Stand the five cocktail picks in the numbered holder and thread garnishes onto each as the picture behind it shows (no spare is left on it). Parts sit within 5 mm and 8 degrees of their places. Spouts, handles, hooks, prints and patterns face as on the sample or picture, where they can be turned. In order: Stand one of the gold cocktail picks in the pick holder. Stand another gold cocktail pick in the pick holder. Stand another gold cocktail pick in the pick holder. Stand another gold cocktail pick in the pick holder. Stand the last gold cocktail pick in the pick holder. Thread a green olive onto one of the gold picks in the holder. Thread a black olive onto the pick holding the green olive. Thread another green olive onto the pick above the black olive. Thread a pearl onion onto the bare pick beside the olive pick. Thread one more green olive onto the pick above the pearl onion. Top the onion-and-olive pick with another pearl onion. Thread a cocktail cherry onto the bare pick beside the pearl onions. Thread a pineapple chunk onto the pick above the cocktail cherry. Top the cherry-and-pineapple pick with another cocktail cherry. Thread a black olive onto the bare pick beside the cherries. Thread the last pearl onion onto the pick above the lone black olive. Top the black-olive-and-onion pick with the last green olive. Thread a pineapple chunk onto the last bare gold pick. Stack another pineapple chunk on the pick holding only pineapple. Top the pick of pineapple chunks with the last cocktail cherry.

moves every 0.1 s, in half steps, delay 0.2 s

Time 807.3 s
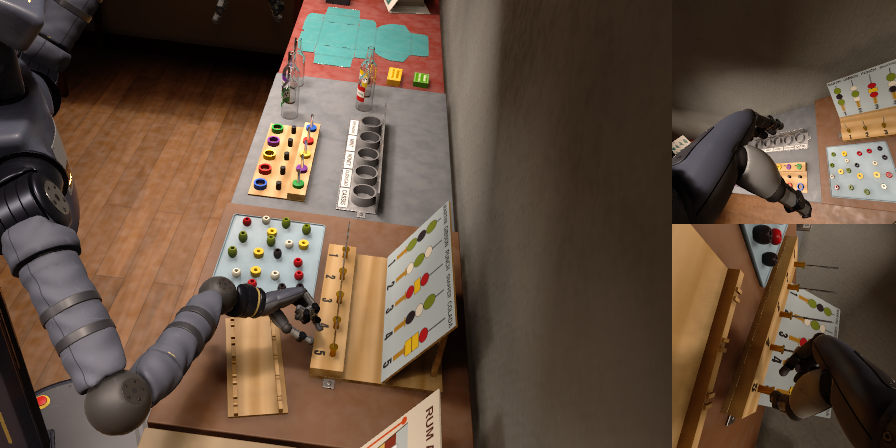C540 R512758480574557464547495588011t515528624i515566625m507543573r490541563l478540557e439713402 L471628559500600500406500467096t515512623i521394624m504394625r487393622l472396602e399614606

Rl500500501
hold
Rt500499501i500501501
Rt500491502i500510502m499501509r500499501
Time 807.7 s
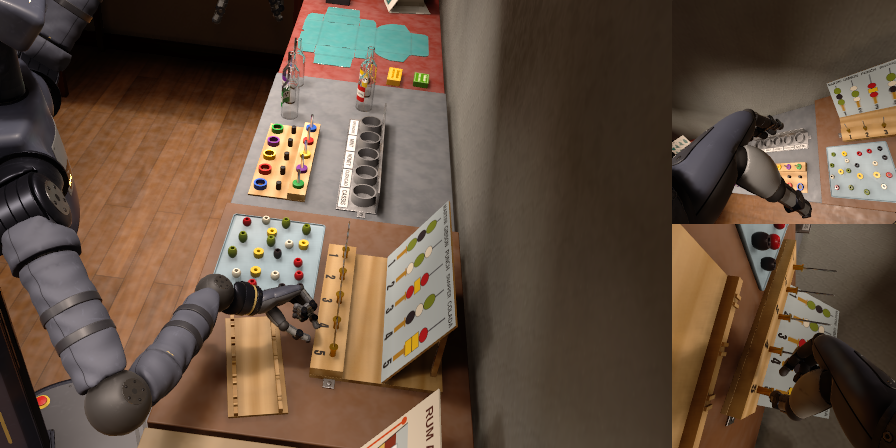C540 R511757480574557464547495588011t515528624i515566625m507543574r490541565l478540559e439714402 L471628559500600500406500467096t515512623i521394624m504394625r487393622l472396602e399614606

Rt500478502i501523502m498511531
Rt500468500i504532500m497534547
Rt501469497i507529497m499553540
Rt501479496m501545521
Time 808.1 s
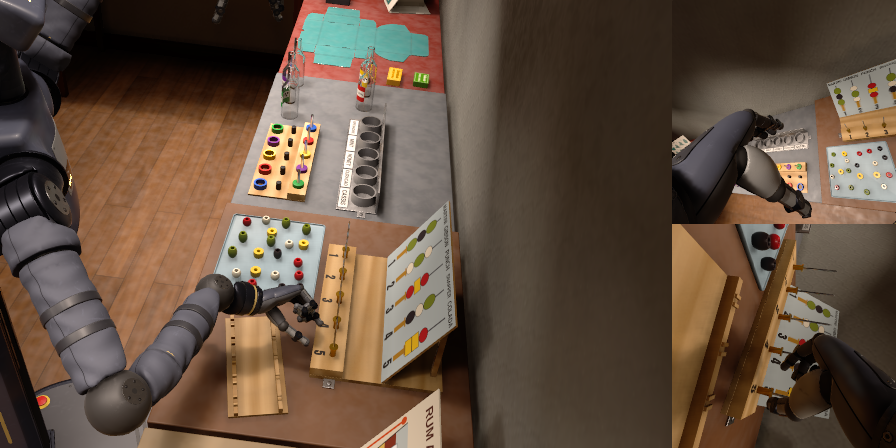C540 R511757480574557464547495588025t515520626i515576627m506544586r490540566l478540559e439714402 L471628559500600500406500467096t515512623i521394624m504394625r487393622l472396602e399614606

Ri505507498m502530503
Rt500496499m502516499
hold
Rt500506501i500498500m501497500
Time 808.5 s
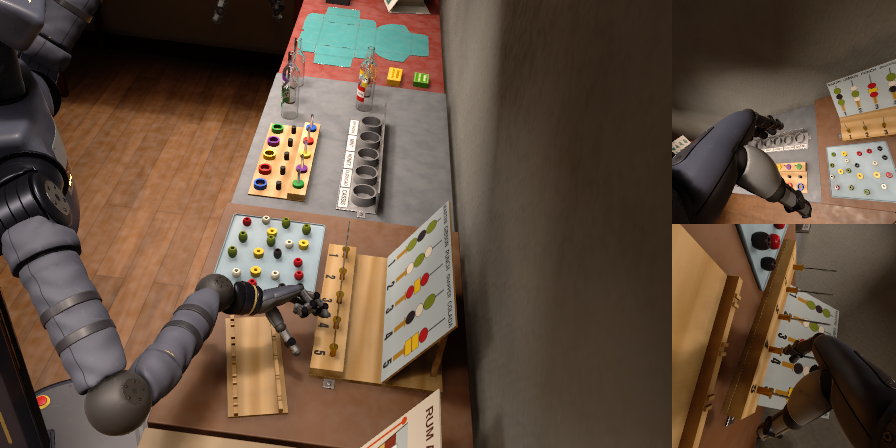C540 R511757480574557464547495588096t515489623i522603625m505597626r490540566l478540559e439714402 L471628559500600500406500467096t515512623i521394624m504394625r487393622l472396602e399614606

R499498518503502503500t500517501i500489500m500488500
R496496541508506509500i500489500m500487500
R495494565512510514500t500513500m500488500
R493494586517512520500t500513500i500491499m500488500
